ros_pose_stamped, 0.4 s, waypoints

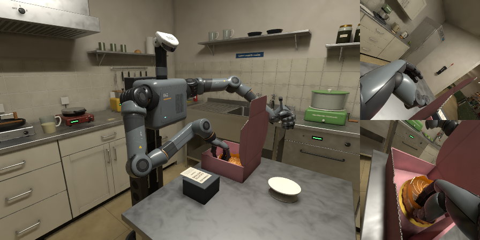R 368 76 48, 0 0 -100, 73 68 0, 14, tips 17 32 124, 25 62 125, 6 62 125, -14 62 121. L 600 275 255, -43 -90 -9, -90 43 1, 47, tips 17 -15 124, 26 -78 125, 6 -79 125, -15 -79 121. Base. Camera 727 -779 512, -56 78 -26, 81 58 -1
right_pose: {position: {x: 0.3681, y: 0.0760, z: 0.0476}, orientation: {x: 0.399, y: 0.917, z: 0.000, w: 0.002}}
right_gripper: {position: 0.0142}
right_thumb: {thumb_x: 0.0168, thumb_y: 0.0316, thumb_z: 0.1237}
right_index: {index_x: 0.0249, index_y: 0.0622, index_z: 0.1246}
right_middle: {middle_x: 0.0056, middle_y: 0.0623, middle_z: 0.1246}
right_ring: {ring_x: -0.0139, ring_y: 0.0622, ring_z: 0.1211}
left_pose: {position: {x: 0.6003, y: 0.2753, z: 0.2547}, orientation: {x: 0.397, y: -0.622, z: 0.357, w: 0.573}}
left_gripper: {position: 0.0471}
left_thumb: {thumb_x: 0.0172, thumb_y: -0.0150, thumb_z: 0.1236}
left_index: {index_x: 0.0264, index_y: -0.0784, index_z: 0.1249}
left_middle: {middle_x: 0.0056, middle_y: -0.0788, middle_z: 0.1247}
left_ring: {ring_x: -0.0155, ring_y: -0.0792, ring_z: 0.1211}
base: {forward: 0.0000, left: 0.0000, turn_left: 0.000}

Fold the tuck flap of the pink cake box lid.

right_pose: {position: {x: 0.3686, y: 0.0766, z: 0.1300}, orientation: {x: 0.399, y: 0.917, z: 0.000, w: 0.002}}
right_gripper: {position: 0.0143}
right_thumb: {thumb_x: 0.0170, thumb_y: 0.0316, thumb_z: 0.1238}
right_index: {index_x: 0.0246, index_y: 0.0624, index_z: 0.1246}
right_middle: {middle_x: 0.0056, middle_y: 0.0625, middle_z: 0.1246}
right_ring: {ring_x: -0.0134, ring_y: 0.0618, ring_z: 0.1211}
left_pose: {position: {x: 0.6004, y: 0.2753, z: 0.2546}, orientation: {x: 0.397, y: -0.622, z: 0.358, w: 0.572}}
left_thumb: {thumb_x: 0.0172, thumb_y: -0.0147, thumb_z: 0.1236}
left_index: {index_x: 0.0267, index_y: -0.0779, index_z: 0.1248}
left_middle: {middle_x: 0.0056, middle_y: -0.0792, middle_z: 0.1246}
left_ring: {ring_x: -0.0158, ring_y: -0.0793, ring_z: 0.1211}
